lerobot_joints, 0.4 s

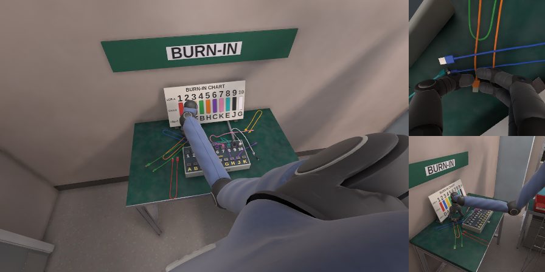R joints 21 5 10 76 30 -98 -57, 807 -417 3, 2 6 -100, 96 28 4, 5, tips 0 -16 158, 15 7 160, -15 15 160. Torso joints 942. Base. Head -35 50. Camera 119 -49 952, 52 -37 -77, -57 -82 0
{"j1.pos": 21.4, "j2.pos": 4.6, "j3.pos": 10.2, "j4.pos": 75.8, "j5.pos": 29.7, "j6.pos": -97.8, "j7.pos": -56.7, "grip.pos": 3, "thumb_x.pos": 0.0, "thumb_y.pos": -16.4, "thumb_z.pos": 158.3, "index_x.pos": 15.2, "index_y.pos": 6.7, "index_z.pos": 159.8, "middle_x.pos": -15.2, "middle_y.pos": 14.6, "middle_z.pos": 159.6, "t1.pos": 941.5, "forward.pos": 0.0, "left.pos": 0.0, "turn_left.pos": 0.0, "pan.pos": -34.9, "tilt.pos": 50.1}

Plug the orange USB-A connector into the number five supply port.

{"j1.pos": 21.3, "j2.pos": 5.4, "j3.pos": 9.2, "j4.pos": 77.8, "j5.pos": 29.7, "j6.pos": -100.0, "j7.pos": -56.0, "grip.pos": 0, "thumb_x.pos": 0.0, "thumb_y.pos": -13.2, "thumb_z.pos": 156.7, "index_x.pos": 15.2, "index_y.pos": 4.1, "index_z.pos": 158.9, "middle_x.pos": -15.2, "middle_y.pos": 11.8, "middle_z.pos": 158.7, "t1.pos": 941.5, "forward.pos": 0.0, "left.pos": 0.0, "turn_left.pos": 0.0, "pan.pos": -34.8, "tilt.pos": 50.0}
